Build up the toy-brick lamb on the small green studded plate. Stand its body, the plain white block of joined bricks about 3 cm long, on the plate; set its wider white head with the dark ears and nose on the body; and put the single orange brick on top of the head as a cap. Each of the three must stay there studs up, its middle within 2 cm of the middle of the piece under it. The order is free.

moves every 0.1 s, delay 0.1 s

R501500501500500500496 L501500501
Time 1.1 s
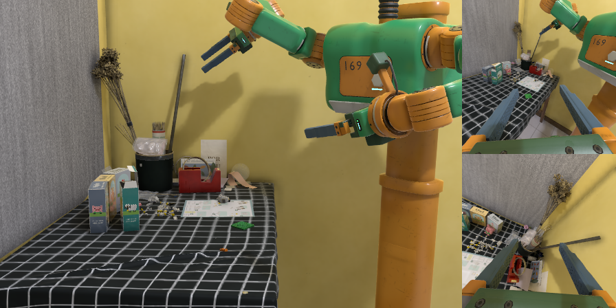C510 R479501615420557519494461592080e507471558 L543528476461520590587475543080e605505452

R499502500503498497500e502499494
R495505498508494491493e504500489
R491509495513490485500e502509486
R488511494517486481496e499517487
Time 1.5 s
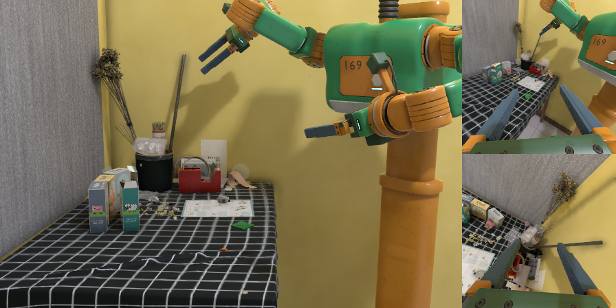C510 R477502614425563519485455588072e508470556 L543528476461520590587475543080e605505452

R487512493520482479500
R487513493521479479496
R487514493521477480500
R487514493521475481495
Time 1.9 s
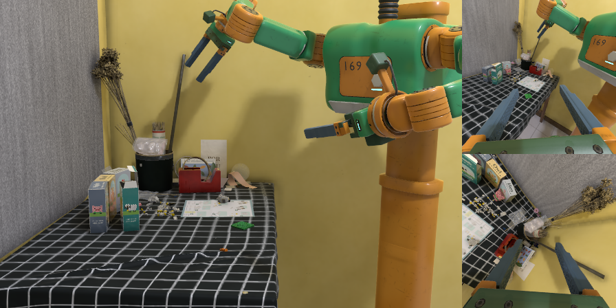C510 R472507611439577522453444568064e507478551 L543529476461520590587475543080e606505452

R488514492520473483500
R489514492520472484496
R490515493519471486500
R491516493519471488500
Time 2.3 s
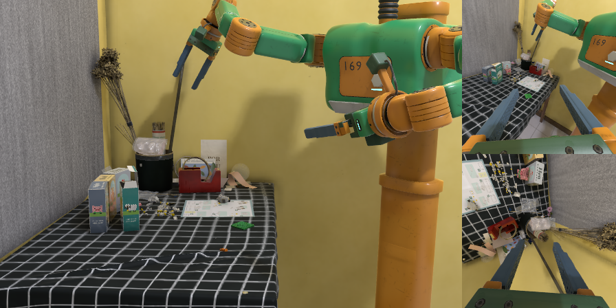C510 R466513608453584526419447526055e506485549 L543528476461520590587475543080e606505452

R494512495513478492500e505502491
R498505497506489496500e509478490
R501500499e513463490
Re516460493
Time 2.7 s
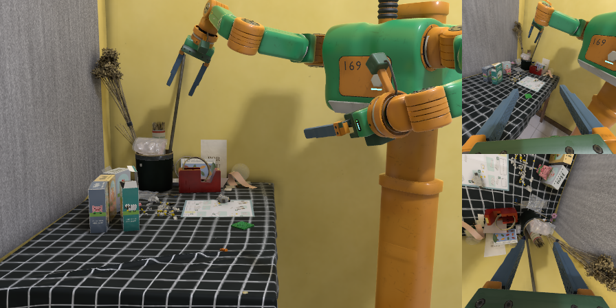C510 R463518606456585528410457489055e508485546 L543529476461520590587475543080e606505452

R502499499e517459499
Re518461504
Re517463509
R501500500e517465513
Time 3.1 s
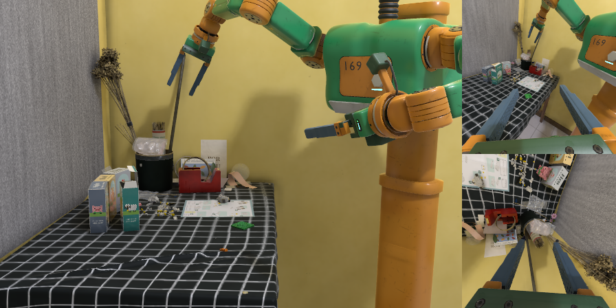C510 R463518606456585528410457490055e515468545 L543529476461520590587475543080e606505452

R501500500e516468517
R501499500e516472520
Re514476522
R501499500500499500500e512481522
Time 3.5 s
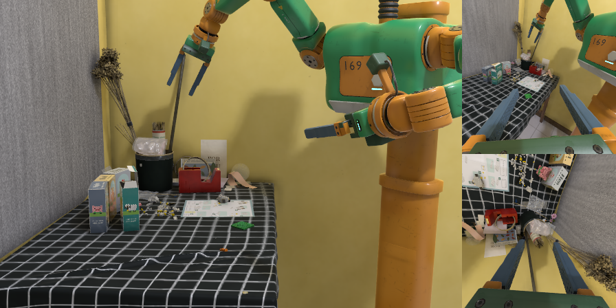C510 R463518606456585528410457490055e522454552 L543529476461520590587475543080e605505452

Re511484522
R501500500e510487521
R500501500502498499500e507491519
R497506498508487496500e500497512
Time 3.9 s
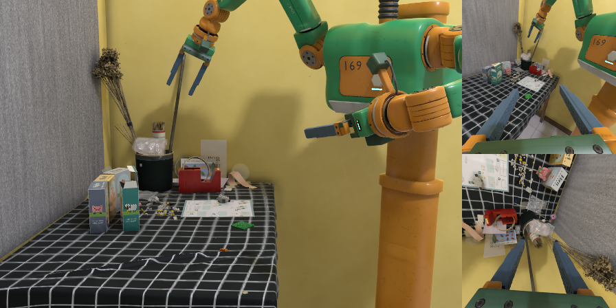C510 R463518606456585528410457489055e528446562 L543528476461520590587475543080e605505452

R494513495515476492500e493503504
R493518494519470491500
R493519494519469491500
R494520494519469492500
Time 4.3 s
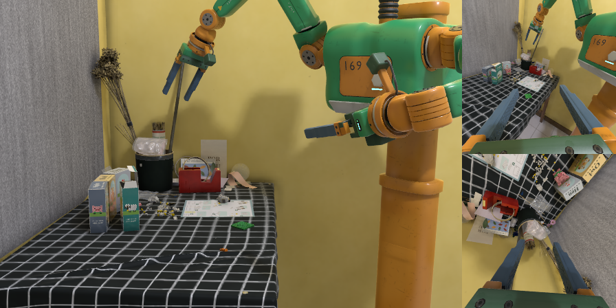C510 R460524604455584531417474451055e526446565 L543529476461520590587475543080e605505452

R495520495519469492500
R495520495519469492500
R495520495519469493500
R495520495519469493500
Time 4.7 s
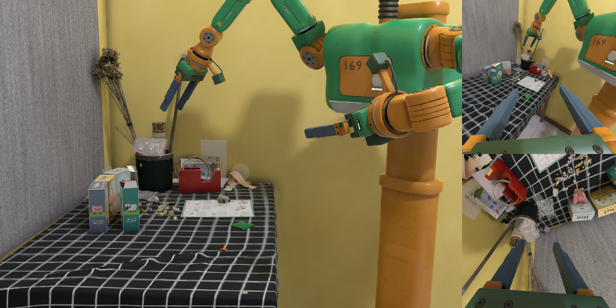C510 R457533601451580533446502416055e522450565 L543528476461520590587475543080e606505452

R495520496519469492500
R495520496519469492500e486518487
R496520497520469492500e486523478
R497521496520470492500e487529472
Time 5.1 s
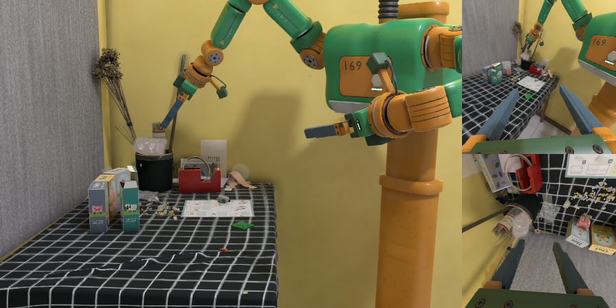C510 R454540600445577533485529406055e516456563 L543529476461520590587475543080e606505452

R496520496520470492500e488535470
R496520497520470492500e491542469
R496520498520470491500e494548470
R496520498520470491500e497552475
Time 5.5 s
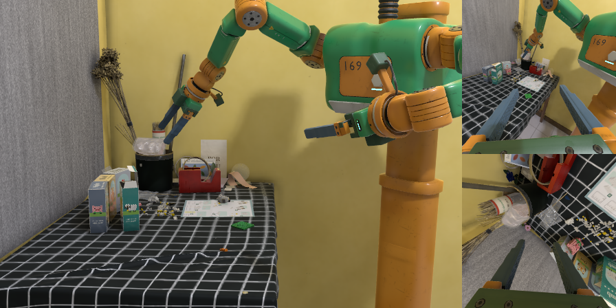C510 R452549598441575530530555422055e511470550 L543529476461520590587475543080e606505452

R496520497520470491500e501554480
R496520497520470491500e504553486 Le497501500
R496520497520470490500e506552493
R496519498520471490500e508550499
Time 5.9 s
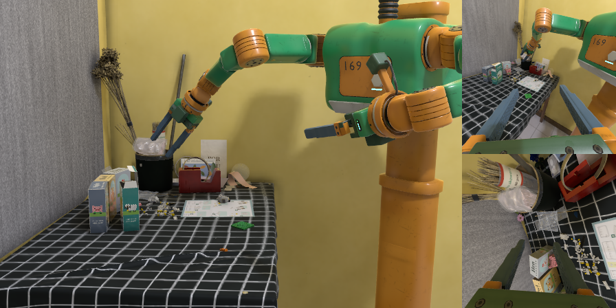C510 R449559595440576525569565469055e511492541 L543529476461520590587475543080e606505452

R496519498519471490500e510549504
R496519498519470490500e511547509
R497518498519470491500e512544514
R497517499518471491500e512540518
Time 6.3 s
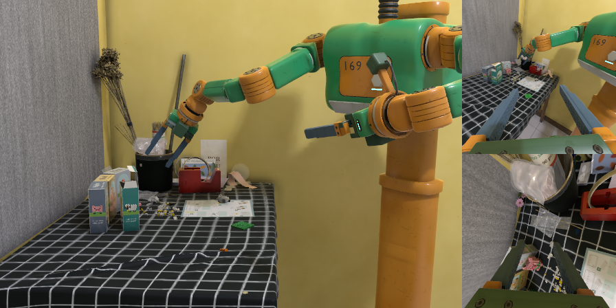C510 R447567594443579522582554520055e515513543 L543529476461520590587475543080e606505452

R497516499517472491500e511536522
R498515499515475491500e510529523
R498514499513477493500e509523523
R498513499511480494500e507519523
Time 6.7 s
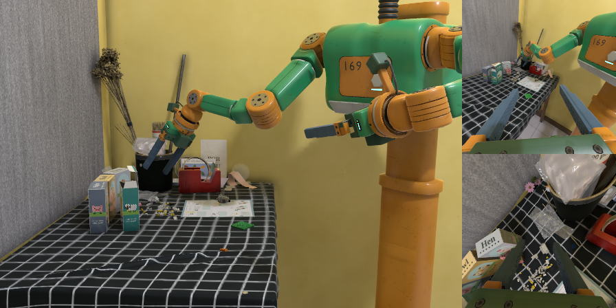C510 R446574593446582519572532562055e519528551 L543528476461520590587475543080e606505452

R499512499510482495500e506516522
R499510499509484495500e505512520
R499509499507485495500e503508519
R500509499506487496500e501506516
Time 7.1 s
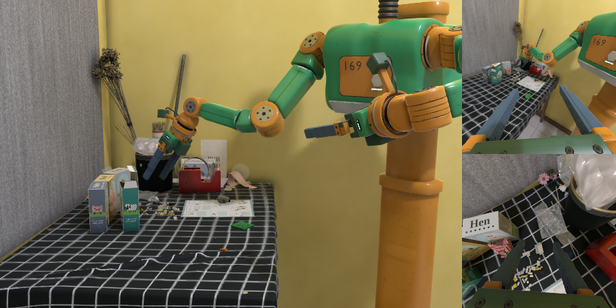C510 R445579592449584518557518580055e522535560 L543528476461520590587475543080e606505452

R500509500506488497500e502505515
R499508500505489497500e501504516
R499507499505490497500e500503517
R500506500504491497500e500502515
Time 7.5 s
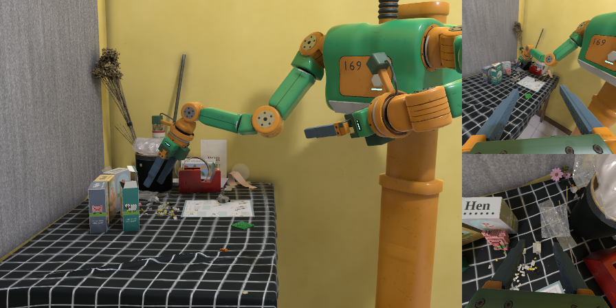C510 R445584591451586517542507590055e523537567 L543529476461520590587475543080e606505452

R500506500504492498500e500501514
R501504500502495499500
hold
hold
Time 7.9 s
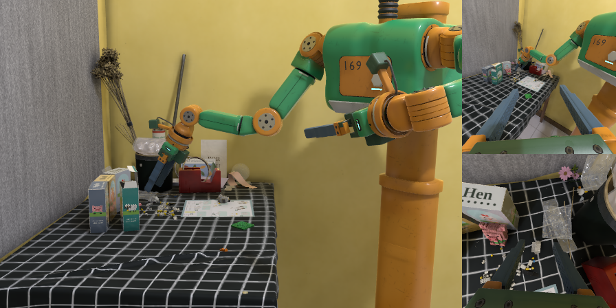C510 R445587591453587516532500595055e523538573 L543528476461520590587475543080e606505452

hold
hold
hold
R501499501
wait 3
R501503498500500500477
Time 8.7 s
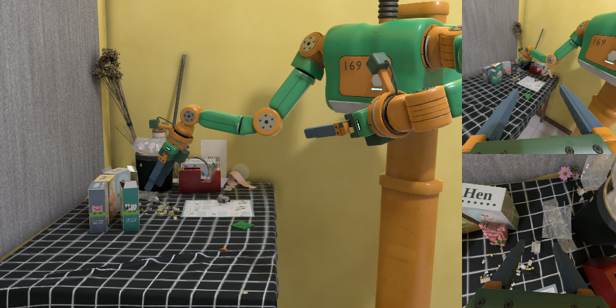C510 R445586591452587516532500595055e523538573 L543528476461520590587475543080e606505452

R500507497500500500473e499500503
R499511497e499500507
R500514498e500500508
R501512500e500500507
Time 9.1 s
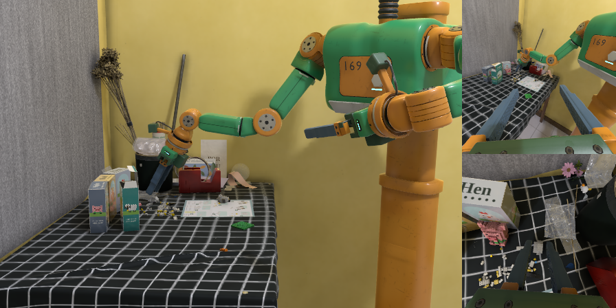C510 R444590590453587516532500595028e523538574 L543529476461520590587475543080e606505452

R501509500e500499506
R501505500e499499505
R501502500e499499504
hold
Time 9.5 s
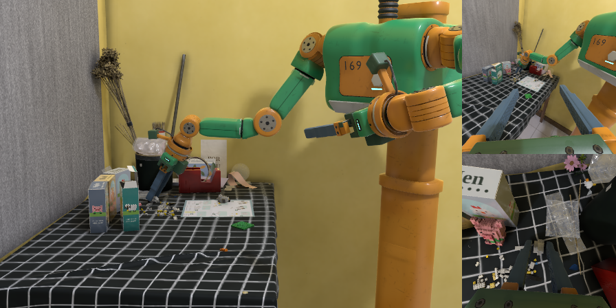C510 R444594590453587516532500595028e523538577 L543528476461520590587475543080e606505452

R501500500
hold
R501499500500500500482
R501499500
hold
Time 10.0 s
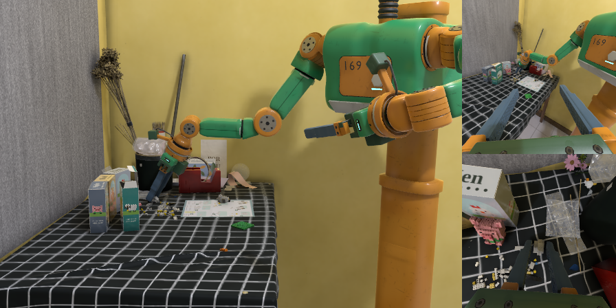C510 R444594590453587516532500595022e523538578 L543529476461520590587475543080e605505452

hold
hold
hold
R501493501e500500507
R503485500e502501512
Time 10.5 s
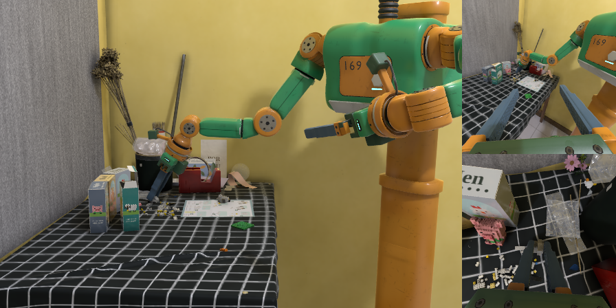C510 R444594590453587516532500595018e523538578 L543529476461520590587475543080e605505452

R510479493500495500500e510504516
R518477485500489500500e517506519
R527483478500485500500e522507523
R532492473500483500500e524506525
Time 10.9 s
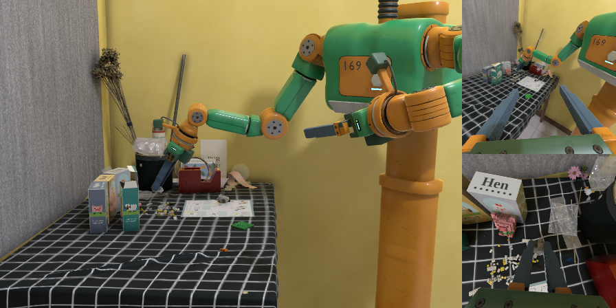C510 R449585586451586512523500597018e528540584 L543528476461520590587475543080e605505452

R534498471500482500500e523502526
R534500471499482499500e520498526
R534501471499482499500e515494526
R534501471500481499500e512492524
